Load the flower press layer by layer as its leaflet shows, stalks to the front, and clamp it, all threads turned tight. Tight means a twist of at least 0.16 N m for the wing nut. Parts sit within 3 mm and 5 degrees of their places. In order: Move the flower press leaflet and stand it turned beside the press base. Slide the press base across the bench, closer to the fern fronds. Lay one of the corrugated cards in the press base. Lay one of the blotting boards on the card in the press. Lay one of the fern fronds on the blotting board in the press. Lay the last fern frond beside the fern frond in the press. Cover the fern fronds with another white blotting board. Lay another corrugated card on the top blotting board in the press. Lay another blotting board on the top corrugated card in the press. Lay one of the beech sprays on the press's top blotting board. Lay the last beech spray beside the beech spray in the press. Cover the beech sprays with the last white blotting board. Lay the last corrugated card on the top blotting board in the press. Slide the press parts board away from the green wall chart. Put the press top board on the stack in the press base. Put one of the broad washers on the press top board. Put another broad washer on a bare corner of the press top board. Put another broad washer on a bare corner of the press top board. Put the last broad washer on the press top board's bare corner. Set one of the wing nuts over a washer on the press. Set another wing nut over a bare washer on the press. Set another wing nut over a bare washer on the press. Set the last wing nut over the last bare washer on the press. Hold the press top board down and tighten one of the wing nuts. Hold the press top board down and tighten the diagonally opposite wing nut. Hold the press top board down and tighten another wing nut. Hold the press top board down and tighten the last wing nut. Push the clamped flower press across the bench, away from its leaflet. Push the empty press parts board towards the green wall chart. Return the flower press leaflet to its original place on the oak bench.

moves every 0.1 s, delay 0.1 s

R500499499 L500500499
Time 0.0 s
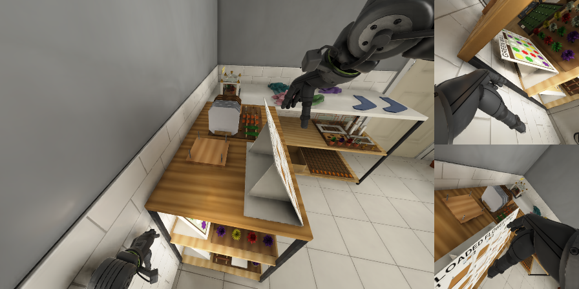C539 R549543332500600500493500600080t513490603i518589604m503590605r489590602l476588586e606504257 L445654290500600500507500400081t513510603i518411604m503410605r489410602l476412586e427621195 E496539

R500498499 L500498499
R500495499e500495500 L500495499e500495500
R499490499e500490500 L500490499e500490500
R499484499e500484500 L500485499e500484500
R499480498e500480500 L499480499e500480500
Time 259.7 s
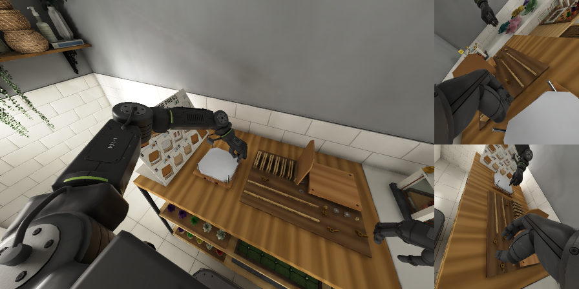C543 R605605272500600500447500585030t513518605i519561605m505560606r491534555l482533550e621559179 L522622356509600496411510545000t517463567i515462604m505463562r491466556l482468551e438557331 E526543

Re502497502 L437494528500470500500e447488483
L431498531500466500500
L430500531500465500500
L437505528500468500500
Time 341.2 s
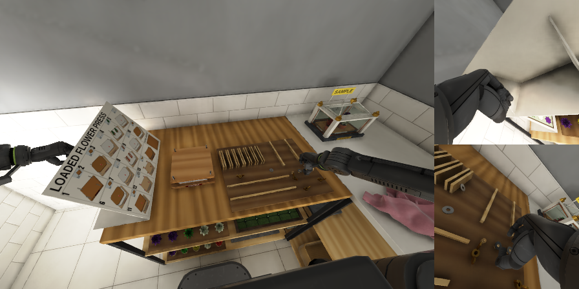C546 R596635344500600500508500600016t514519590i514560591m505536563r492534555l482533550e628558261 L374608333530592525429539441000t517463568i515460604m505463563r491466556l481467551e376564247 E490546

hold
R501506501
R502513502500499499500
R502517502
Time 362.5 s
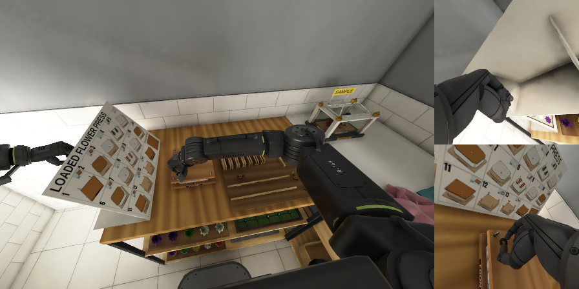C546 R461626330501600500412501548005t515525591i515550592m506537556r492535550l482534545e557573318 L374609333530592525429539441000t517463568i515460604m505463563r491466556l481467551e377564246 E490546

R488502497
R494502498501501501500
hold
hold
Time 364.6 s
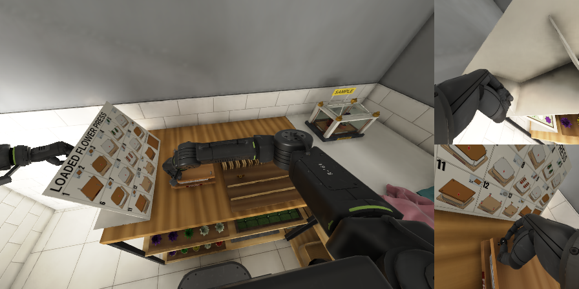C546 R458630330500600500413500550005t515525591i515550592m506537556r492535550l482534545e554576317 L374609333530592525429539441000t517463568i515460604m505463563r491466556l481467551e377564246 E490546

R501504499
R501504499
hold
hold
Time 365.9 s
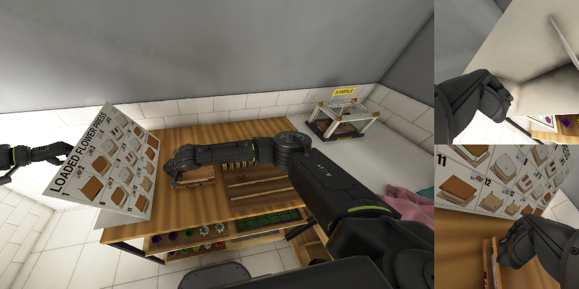C546 R458632330500600500413500550011t514522591i515555592m506536557r492535551l482534545e554577317 L374609333530592525429539441000t517463568i515460604m505463563r491466556l481467551e377564246 E490546

Rr500500502l500499503
Rm500500502r500500502
Rm500500501
Rl500500501
Rm500500501r500499501
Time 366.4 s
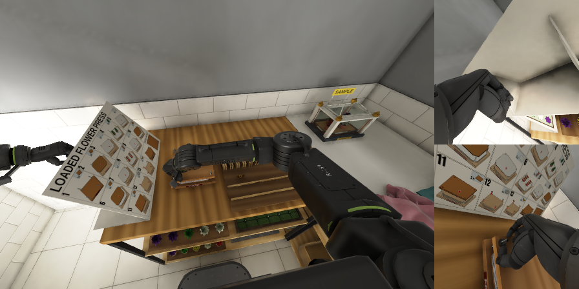C546 R458632330500600500413500550013t514521591i514557592m506536562r492534555l482533550e554577317 L374609333530592525429539441000t517463568i515460604m505463563r491466556l481467551e377564246 E490546

hold
Rt500498500i500503500r500499501
R501497499
R502494499
R505488499
R511483500
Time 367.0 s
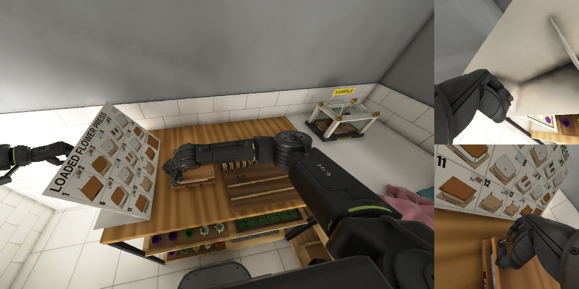C546 R458630330500600500413500550016t514520591i514560592m506536562r492533555l482533550e554576317 L374609333530592525429539441000t517463568i515460604m505463563r491466556l481467551e377564246 E490546

R527482502e524485503
R544485504500501499500
R563490506
R575495506
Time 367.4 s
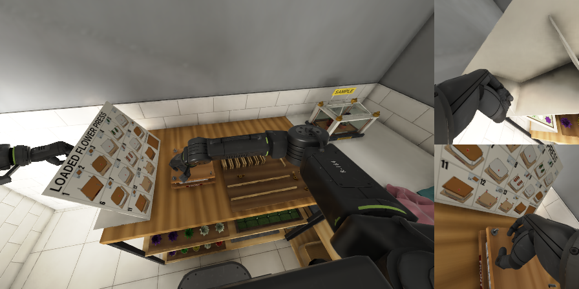C546 R472625331500600501414500551016t514520591i514560592m506536562r492533555l482533550e568571317 L375608333530592525429539441000t517463568i515460604m505463563r491466556l481467551e377564246 E490546

R581498507499501500500
R583499507e571487472
R583499508e568484466
R583499508499501499500e564485460
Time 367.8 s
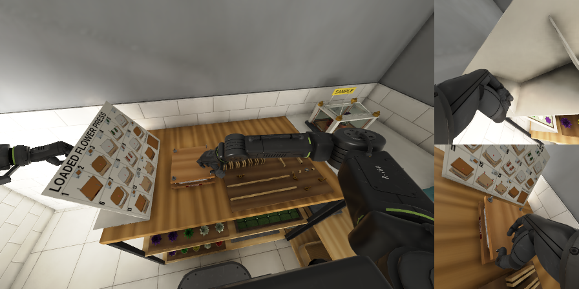C546 R500624334500600500414500551016t514520591i514560592m506536562r492533555l482533550e593567308 L374608333530592525429539441000t517463568i515460604m505463563r491466556l481467551e376564246 E490546

R583500508e559486455
R583501507500502499500e553484452
R583503508
R583505508
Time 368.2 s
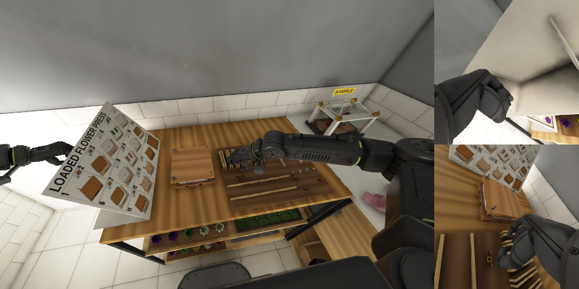C546 R529624337500600500415500553016t514520591i514560592m506536562r492533555l482533550e613562291 L374608333530592525429539441000t517463568i515460604m505463563r491466556l481467551e376564246 E490546

R583508508499501500500
R583510508
R583511508500502500500
R582511508
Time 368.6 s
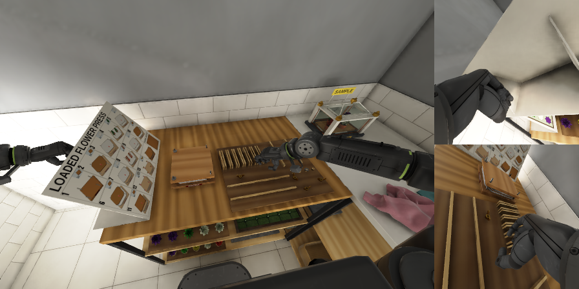C546 R559628341500600500416500554016t514520591i514560592m506536562r492533555l482533550e623560275 L374608333530592525429539441000t517463568i515460604m505463563r491466556l481467551e376564246 E490546

R582511508
R581511508500501499500
R578510507
R572509506500501499500
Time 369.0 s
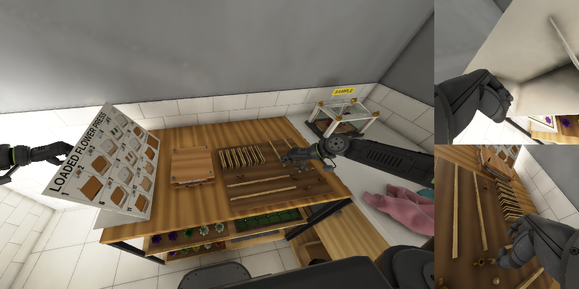C546 R588632344500600500417500555016t514520591i514560592m506536562r492533555l482533550e626559268 L374608333530592525429539441000t517463568i515460604m505463563r491466556l481467551e376564247 E490546

R556507505
R539505503
R521502501
hold
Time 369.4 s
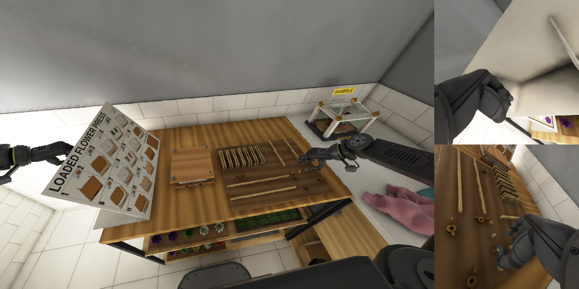C546 R604634346500600500417500556016t514520591i514560592m506536562r492533555l482533550e626559268 L374608333530592525429539441000t517463568i515460604m505463563r491466556l481467551e376564246 E490546

hold
hold
hold
hold
R499500500
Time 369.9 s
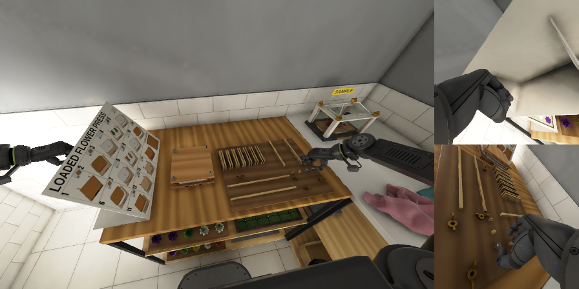C546 R605634346500600500417501556016t514520591i514560592m506536562r492533555l482533550e626559268 L374608333530592525429539441000t517463568i515460604m505463563r491466556l481467551e376564246 E490546

hold
hold
hold
R499505501
R499511503501501501500
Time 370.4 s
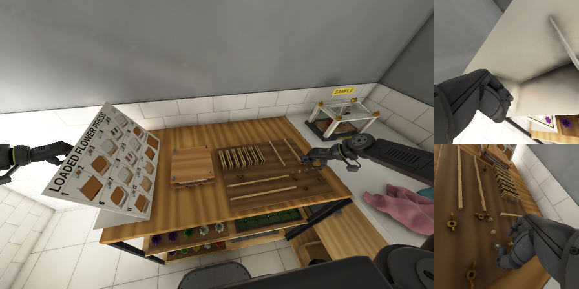C546 R604634346501600500417501556016t514520591i514560592m506536562r492533555l482533550e626559268 L374608333530592525429539441000t517463568i515460604m505463563r491466556l481467551e376564246 E490546

R499516503
R499517501
R500515500
R500511499
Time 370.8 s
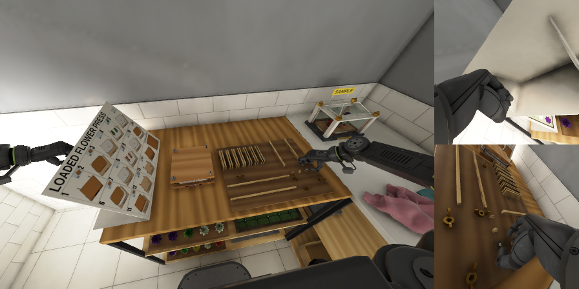C546 R604640347500600500417500556016t514520591i514560592m506536562r492533555l482533550e625562271 L374608333530592525429539441000t517463568i515460604m505463563r491466556l481467551e376564246 E490546

hold
R500502499
R500500499
hold
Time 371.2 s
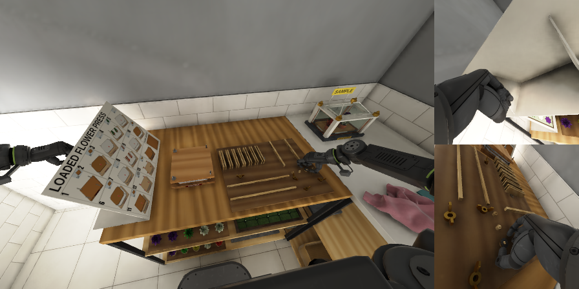C546 R604642347500600500417500556016t514520591i514560592m506536562r492533555l482533550e624562272 L374608333530592525429539441000t517463568i515460604m505463563r491466556l481467551e376564246 E490546

hold
Rt500505500i500495500
hold
Ri500495500
Rt500501500i501495500
Rt500497500i501495500
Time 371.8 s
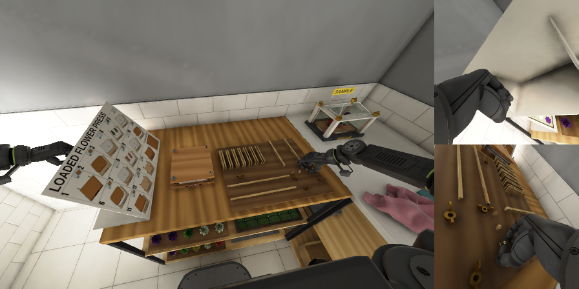C546 R604642347500600500417500556010t514523591i514555592m506536562r492533555l482533550e624562272 L374608333530592525429539441000t517463568i515460604m505463563r491466556l481467551e376564246 E490546

Ri501495500
Ri501495500
Ri500495500
Ri500495500
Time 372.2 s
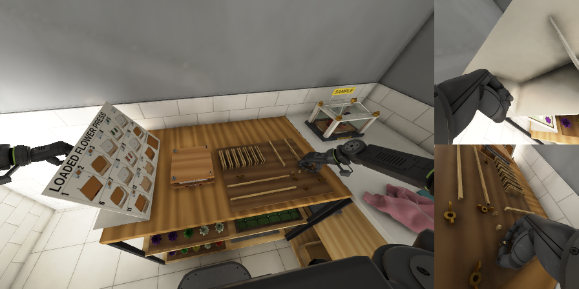C546 R604642347500600500417500556009t514521591i516549592m506536562r492533555l482533550e624562272 L374608333530592525429539441000t517463568i515460604m505463563r491466556l481467551e376564246 E490546

Rt500502499i500499499
Rt500504499i500498498m500500498r500501498l501501499
Rm500500497r500500498l501501498
Ri500497499r500500497
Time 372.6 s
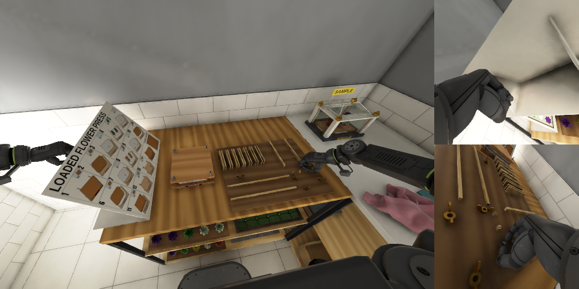C546 R604642347500600500417500556007t514523591i515548591m506537561r492534554l482533549e624562272 L374608333530592525429539441000t517463568i515460604m505463563r491466556l481467551e376564246 E490546

Rm500500497l500500498
hold
Rr499501499
Rm500500499l500500499
Rt501502499i501496498m500500499r500501499
R500500499m500500498r500501498
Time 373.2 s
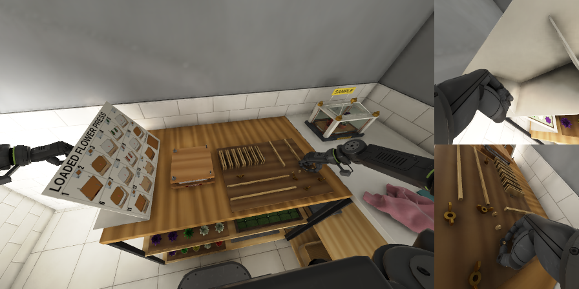C546 R604642347500600500417500556006t514523591i515548592m506537558r491534552l482533546e624562272 L374608333530592525429539441000t517463568i515460604m505463563r491466556l481467551e376564247 E490546

R500499499l500501499
R500497499t500502499
R500494499
R498490499
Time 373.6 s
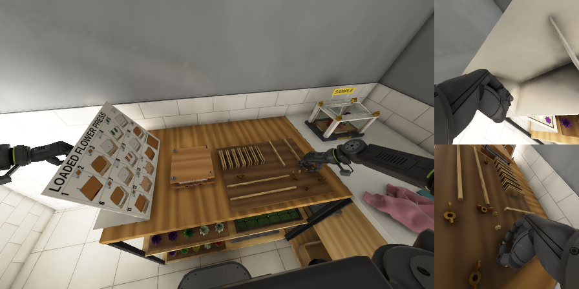C546 R604641347500600500417500556006t515524591i516548592m506537556r492535550l482534545e624562271 L374608333530592525429539441000t517463568i515460604m505463563r491466556l481467551e376564246 E490546

R494488500
R488487502500501500500
R481487504500502500500t500501499i500497499
R472489506500503500500m500500501
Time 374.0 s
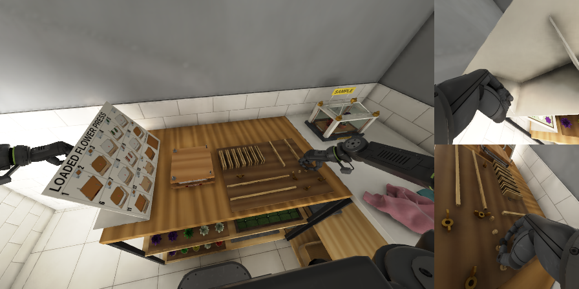C546 R601637348500600500418500557006t515524591i516548592m506537556r492535550l482534545e625561270 L374608333530592525429539441000t517463568i515460604m505463563r491466556l481467551e376564247 E490546

R464492508500504500500r500500501l501499501e498497508
R458494509500505500500
R455494510500505500500
R454495510500505501500
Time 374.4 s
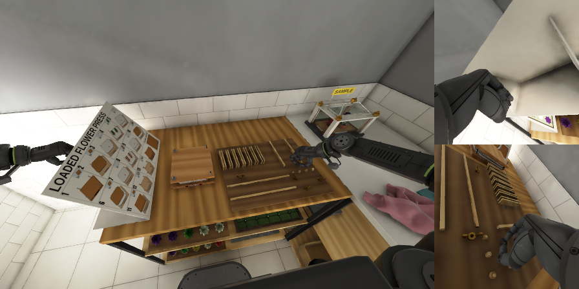C546 R588635351500600500421500561006t515524591i515548592m506537557r492535551l482534546e624560274 L374608333530592525429539441000t517463568i515460604m505463563r491466556l481467551e376564246 E490546

R454495510501505501500
R454495509501505501500
R454494509501505500500
R455494509500505500500
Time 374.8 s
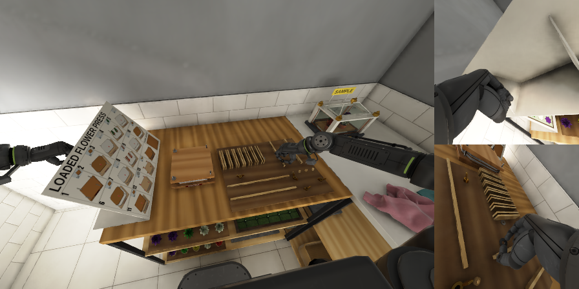C546 R572633355500600500425500566006t515524591i515548592m506537557r492535551l482533546e621561280 L374608333530592525429539441000t517463568i515460604m505463563r491466556l481467551e376564246 E490546

R455495510500505500500e484498527
R455495510500505501500
R454495510500505501500
R455495510500505500500
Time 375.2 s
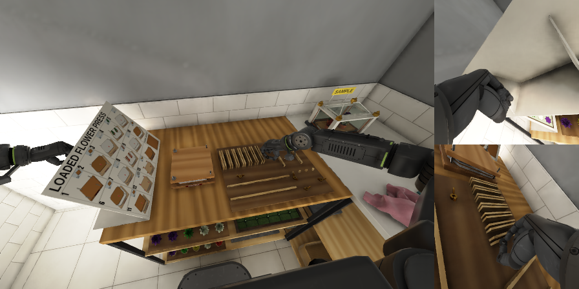C546 R555631358500600500429500571006t515524591i515548592m506537557r492535551l482533546e615560289 L374608333530592525429539441000t517463568i515460604m505463563r491466556l481467551e376564246 E490546

R455495510501505500500
R455495510501505500500
R455495509501506500500
R454495509500506501500
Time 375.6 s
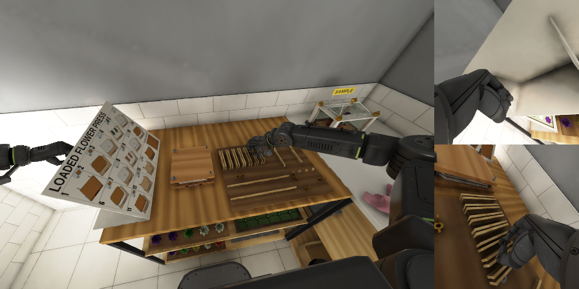C546 R539630362500600500434500575006t515524591i515548592m506537557r492535551l482533546e606562299 L374608333530592525429539441000t517463568i515460604m505463563r491466556l481467551e376564246 E490546

R454495510500505501500
R455495510500505500500e467502525
R455495510501505500500e465501524
R455495510501505500500e464501522
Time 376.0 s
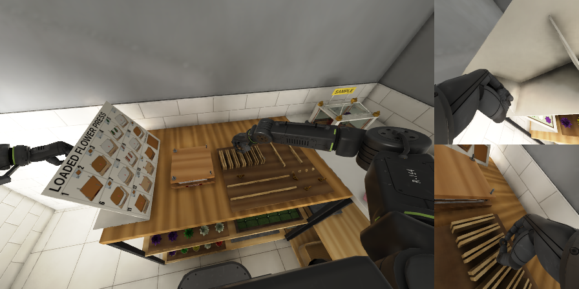C546 R522628366500600500439500579006t515524591i515548592m506537557r492535551l482533546e595563308 L374608333530592525429539441000t517463568i515460604m505463563r491466556l481467551e376564246 E490546

R455495510501505500500e461503521
R455495509501505500500t499501498e460503519
R456495509501505500500i501496498
R458495509500505501500m500500499r500500499l500501499
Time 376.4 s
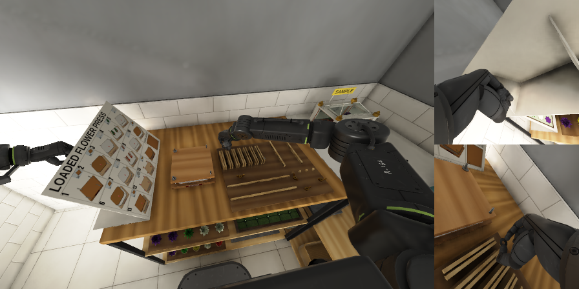C546 R506627370500600500444500583006t514524591i515548592m506537557r492535551l482533546e581563315 L374608333530592525429539441000t517463568i515460604m505463563r491466556l481467551e376564246 E490546

R461496509500505501500
R466498507501504501500
R474499505501503500500
R483500503
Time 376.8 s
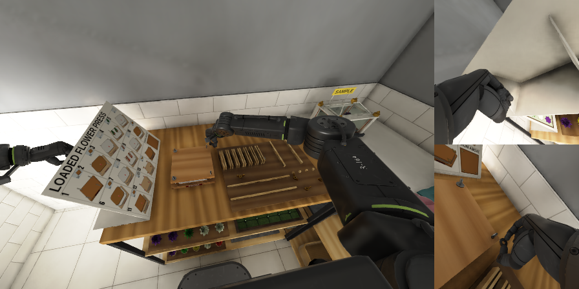C546 R492626373500600500449500586006t514524590i516548592m506537556r492535550l482534545e568565318 L374608333530592525429539441000t517463568i515460604m505463563r491466556l481467551e376564246 E490546

R491500501
R497501500i501497498
Ri500497498m500500501
Rl500499501
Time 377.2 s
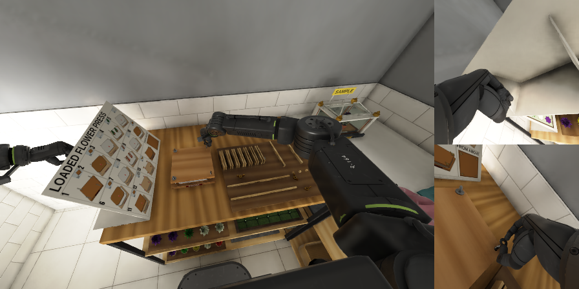C546 R488626374500600500450500586006t514524590i516548592m506537556r492535550l482534545e566566319 L374608333530592525429539441000t517463568i515460604m505463563r491466556l481467551e376563246 E490546

Rt500501500r500500501
hold
hold
hold
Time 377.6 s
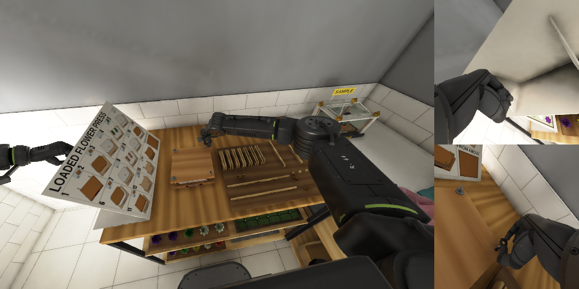C546 R488627374500600500450500586006t514523591i515548592m506536557r492535551l482533546e566566319 L374608333530592525429539441000t517463568i515460604m505463563r491466556l481467551e376564246 E490546

hold
R502499499
R503499499
hold
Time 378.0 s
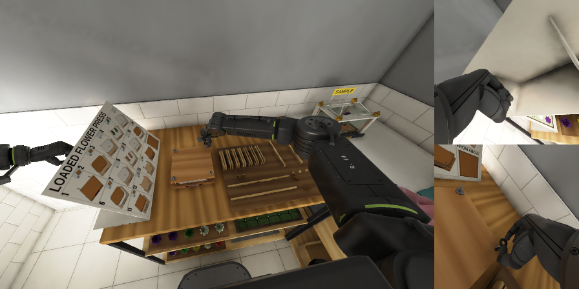C546 R488627374500600500450500586006t514523591i515548592m506536557r492535551l482533546e566566319 L374608333530592525429539441000t517463568i515460604m505463563r491466556l481467551e376564246 E490546

hold
R501499499
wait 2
R502500498499501502500
R502501498499501505500
R503502497498500507500
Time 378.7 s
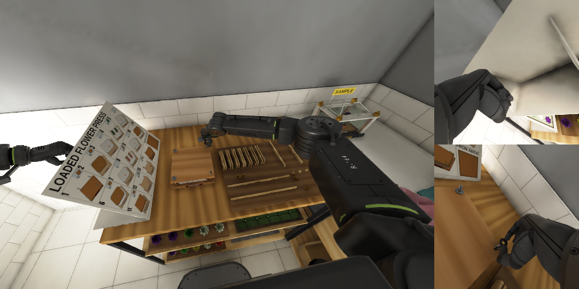C546 R489627374499600500450500587006t514523591i515548592m506536557r492535551l482533546e567566318 L374608333530592525429539441000t517463568i515460604m505463563r491466556l481467551e376564246 E490546

R503502497498500507500
R503503498
R502503498
R501503499
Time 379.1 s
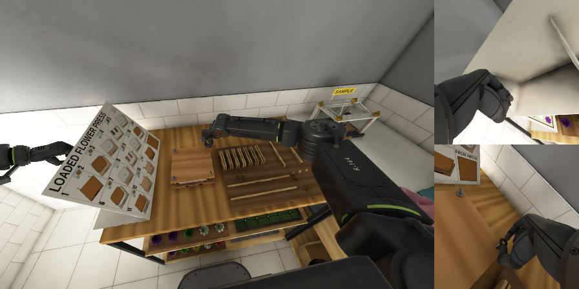C546 R489628373492600498450498587006t514523591i515548592m506536557r492535551l482533546e569568318 L374608333530592525429539441000t517463568i515460604m505463563r491466556l481467551e376564246 E490546

R500503499
R501504499
R501505499e496499501
R501506499e497500500
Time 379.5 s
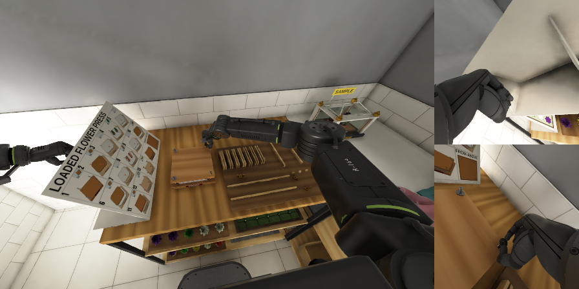C546 R489629373492600498450498587006t514523591i515548592m506536557r492535551l482533546e569568318 L374608333530592525429539441000t517463568i515460604m505463563r491466556l481467551e376563246 E490546

R501505499
R501505498
R501504499
R501503499
